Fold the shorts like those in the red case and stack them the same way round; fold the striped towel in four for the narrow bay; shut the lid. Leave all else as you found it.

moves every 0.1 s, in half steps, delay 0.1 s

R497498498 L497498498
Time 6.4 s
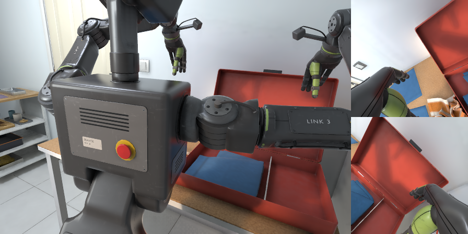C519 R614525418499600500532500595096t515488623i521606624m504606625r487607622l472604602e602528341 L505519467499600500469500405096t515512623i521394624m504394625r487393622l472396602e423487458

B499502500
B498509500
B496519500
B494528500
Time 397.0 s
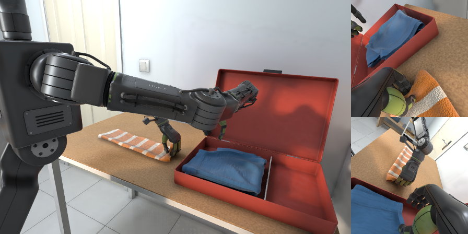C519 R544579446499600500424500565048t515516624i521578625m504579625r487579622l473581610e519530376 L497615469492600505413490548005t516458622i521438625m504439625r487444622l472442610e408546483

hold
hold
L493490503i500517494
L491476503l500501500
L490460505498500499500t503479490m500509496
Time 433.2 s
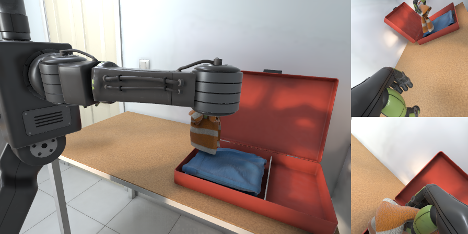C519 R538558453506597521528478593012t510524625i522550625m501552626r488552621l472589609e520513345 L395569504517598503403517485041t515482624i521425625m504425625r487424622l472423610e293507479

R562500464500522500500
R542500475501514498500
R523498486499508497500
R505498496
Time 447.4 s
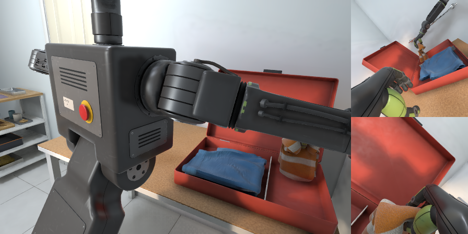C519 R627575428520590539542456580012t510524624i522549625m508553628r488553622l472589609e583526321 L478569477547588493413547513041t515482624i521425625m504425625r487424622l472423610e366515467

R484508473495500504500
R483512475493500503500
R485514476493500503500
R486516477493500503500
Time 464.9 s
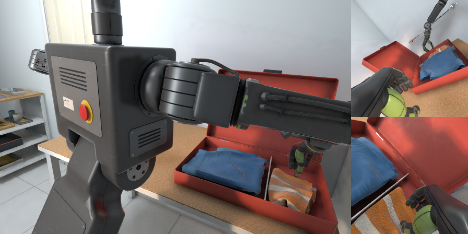C519 R615596411500600500526500597034t515523624i521571625m504573625r487571622l472573609e584522322 L478569477546588493413547513041t515482624i521425625m504425625r487424622l472423610e366515467

R510514518501524498500t500504500i500496500m500496500r500496500l500496500
R507512514501522498500m500495500
R503510509500516500500t500506498i500496499m500499499
R502504504500508500500t501514496i500493498m500497499
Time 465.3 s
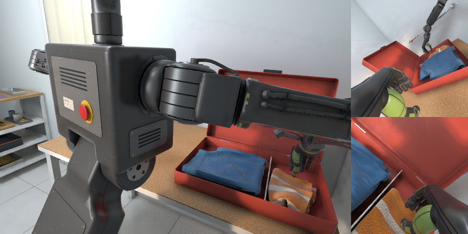C519 R617600415500600500543500590024t515527624i521566625m504568625r487566622l472568609e585523327 L478569477546588493413547513041t515482624i521425625m504425625r487424622l472423610e366515467

Rt500502500i500499500m500499500
Rt500505499i500498500m500498500
Rt499492502i500504501m500500501
R498500499
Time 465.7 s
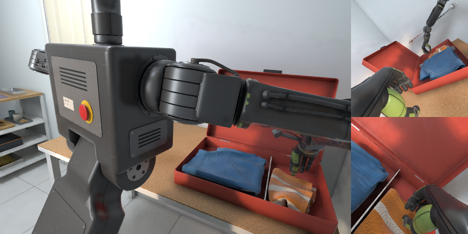C519 R617601416500600500546500589014t515535623i521562625m504565625r487566622l472568609e585523328 L478569477547588493413547513041t515482624i521425625m504425625r487424622l472423610e366515467

R498514499
R497532498
R497540498
R499536497
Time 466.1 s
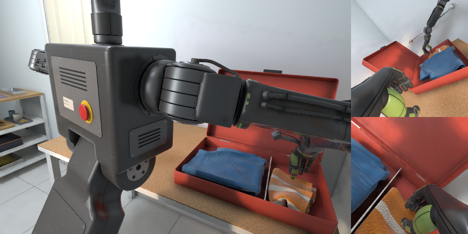C519 R617604416500600500546500589022t515529624i521565625m504566625r487566622l472568609e585525329 L477569477547588493413547513041t515482624i521425625m504425625r487424622l472423610e366515467

R498530499
R498524499
R499516497
R499510497
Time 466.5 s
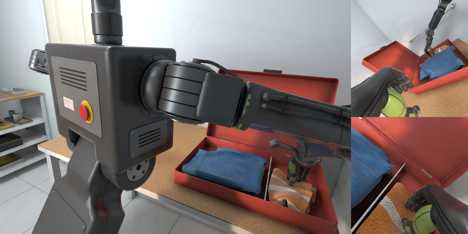C519 R617611416500600500546500589022t515528624i521565625m504566625r487566622l472568609e585528331 L478569477547588493413547513041t515482624i521425625m504425625r487424622l472423610e366515467

R499510497
R499508497
Rt501500501i500501501
hold
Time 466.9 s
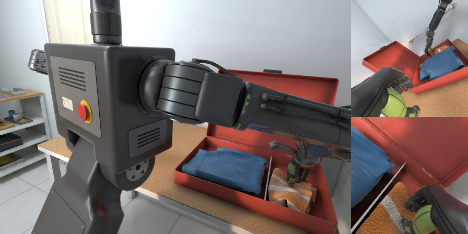C519 R617612416501600500546499589022t515528625i521564625m504565625r487565622l472568609e585529331 L477569477547588493413547513041t515482624i521425625m504425625r487424622l472423610e366515467

Ri501502501
R499504497t501501500r500501500
R500502500
R503502507i500503501
R508502513
R510502518m499502501
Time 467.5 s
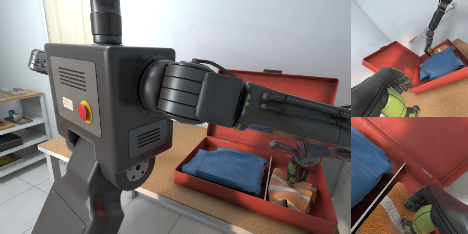C519 R617612416501600500546500589022t515527625i521564625m504565625r488566621l472568609e585528332 L477569477547588493413547513041t515482624i521425625m504425625r487424622l472423610e366515468

R513502520t501503499i500505500
R512502522m499503501
R514502523i500506501m500503502
R515502522t500504499
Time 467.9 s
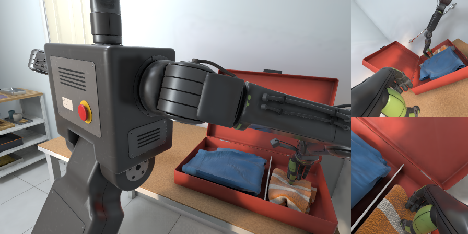C519 R620612420500600500546500589023t515527625i521565625m503564625r488566621l472568609e585529336 L477569476547588493413547513041t515482624i521425625m504425625r487424622l472423610e366515467

R513502520m500503501e500500526
R511500519t500505499i500501500
R510498518i500499500m500502500
R509502515t500506499i500498500m501500500
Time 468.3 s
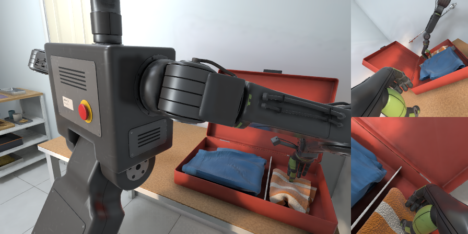C519 R623612425500600500546500589026t515526625i521569626m504567626r487566622l472568609e585530342 L477569477547588493413547513041t515482624i521425625m504425625r487424622l472423610e366514468

R507500512i500497499m501498499
Rt500506499m500498499
Rt500507499
R502500501
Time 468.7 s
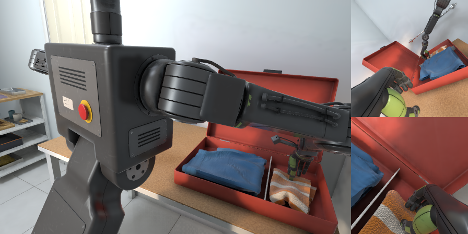C519 R624612427500600500546500589024t515526625i521566625m504566625r487566622l472568609e585531345 L477569477547588493413547513041t515482624i521425625m504425625r487424622l472423610e366514468

Rt500507499
hold
hold
Rt500507498
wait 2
Rt500505499
Rt500504499
R500496500t500503499
R500486500
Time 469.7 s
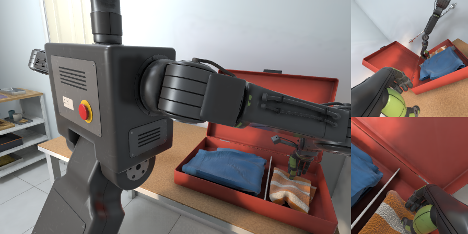C519 R624612427500600500546500589020t515530624i521565625m504566625r487566622l472568609e585531345 L477569477547588493413547513041t515482624i521425625m504425625r487424622l472423610e366514468

R500474500t500503500
R501458498t500502500
R502446494t500498501
R503440488t500496501
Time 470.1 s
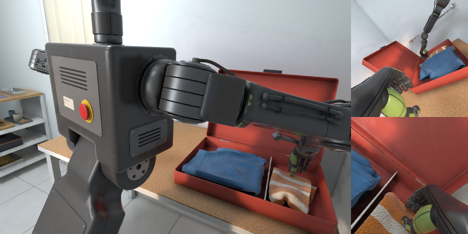C519 R624609428500600500546500589018t515532623i521565625m504566625r487566622l472568609e585528343 L478569477546588493413547513041t515482624i521425625m504425625r487424622l472423610e366514467

R505442484
R508444481
R508448474e502472475
R506454466t500499500
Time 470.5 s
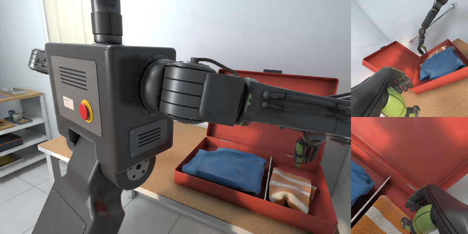C519 R626595425501600500546500589021t515529624i521565625m504566625r487566622l472568609e586523337 L477569477547588493413547513041t515482624i521425625m504425625r487424622l472423610e366514467

R503462459
R501472462
R500482471
R500490486
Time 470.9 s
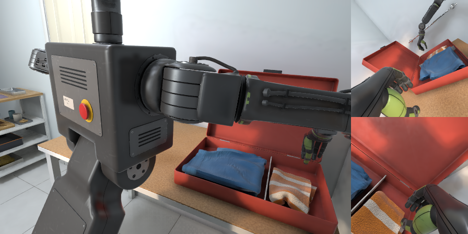C519 R627588418501600500546500589022t515528624i521565625m504566625r487566622l472568609e586519329 L478569477547588493413547513041t515482624i521425625m504425625r487424622l472423610e366514467

hold
R498498499
hold
hold
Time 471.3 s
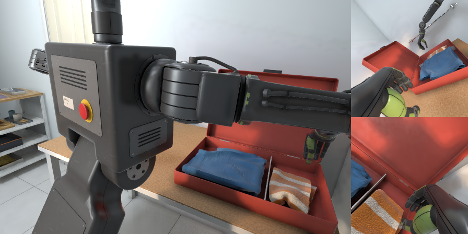C519 R627586415500600500546500589022t515528624i521565625m504566625r487566622l472568609e585519328 L478569477546588493413547513041t515482624i521425625m504425625r487424622l472423610e366514468

Rt515506500i501512502m500505502
Rt539523492i502540498m500519504r499512502l499505500
Rt549542477i504557487m500552500r497542500l495516499
Rt535554462i505560472m500575480r496559490l490539489
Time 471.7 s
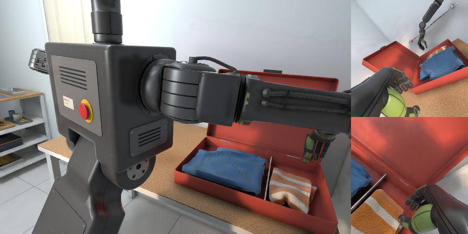C519 R627586415500600500546500589027t533535624i522582627m504573628r487569622l472569609e585519328 L478569476547588493413547513041t515482624i521425625m504425625r487424622l472423610e366514467

Rt502555456i503537476m501558478r497557478l490542483
Rt491535471i502518485l493532482
Rt494514488i500503497m501510491l499514490
Rt498500501i500496504m500496503r499506495l500507493
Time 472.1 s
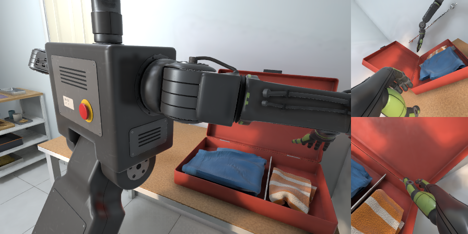C519 R627587415500600500546500589030t562598578i527640600m504646609r483636606l461614594e585519328 L478569477546588493413547513041t515482624i521425625m504425625r487424622l472423610e366514467

Rt496492511i501486513m500450520r501477514l501495503
Rt487486516i502481515m500402499r505422512l506456515
Rt478482514i502478514m501406456r507400473l514423494
Rt479486508i502486508m502447442r505430440l515430462
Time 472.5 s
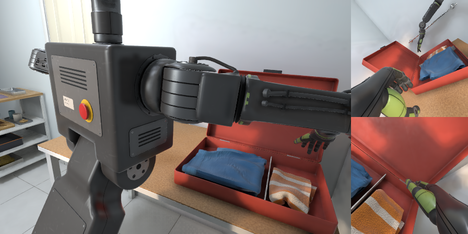C519 R627587415500600500546500589002t555593587i528628611m503592627r485607620l463605599e585519328 L478569477547588493413547513041t515482624i521425625m504425625r487424622l472423610e366514467

Rt485493502i501490505l516466454
Rt494497500i500494503l506495473
Rt498498500m500500493l501500493
R498498499500502500500t500498501m500501495r500500498l500500498
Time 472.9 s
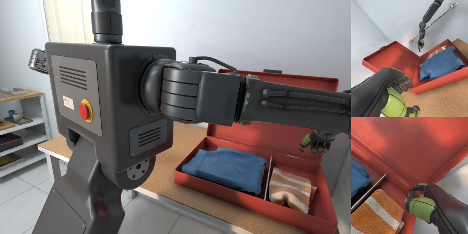C519 R627587415500600500546500589000t533580594i529612621m505540569r490537561l478536559e585519328 L478569477547588493413547513041t515482624i521425625m504425625r487424622l472423610e366514467

R498498499500508500500t500498501l500500498
R496498499500514500500t500499500
R494498498500524500500l500500498
R493498496500532500500
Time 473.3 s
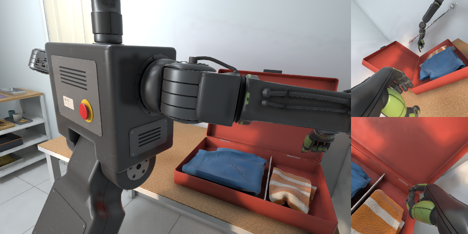C519 R627587415500600500551500586000t533578595i529610621m506541564r490537559l478537557e585518328 L478569477546588493413547513041t515482624i521425625m504425625r487424622l472423610e366514467

R493500496500536500500l500501499
R492502497500536500500
R491504499500536500500l500501499
R492502497500536500500
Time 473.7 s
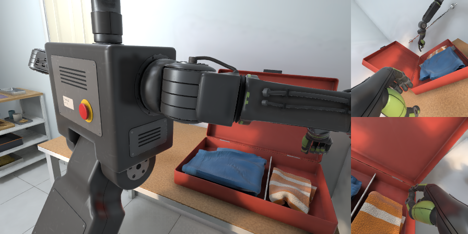C519 R625587415500600500571500571000t533578594i529610621m506541564r490537559l478537555e585518328 L478569477547588493413547513041t515482624i521425625m504425625r487424622l472423610e366514467

R494502498500534500500e503496517
R494504498501534498500
R492504497501536498500
R491504496500536500500
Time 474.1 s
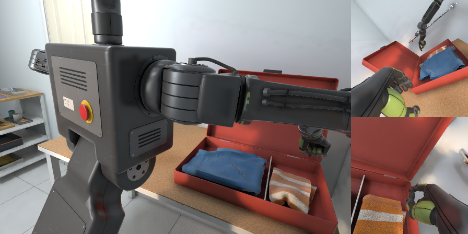C519 R624588415500600500585500553000t533578594i529610621m506541564r490537559l478538554e586519330 L478569477546588493413547513041t515482624i521425625m504425625r487424622l472423610e366515467

R492506497500534500500
R493510496500536500500
R492512497500536500500
R492514495500534500500
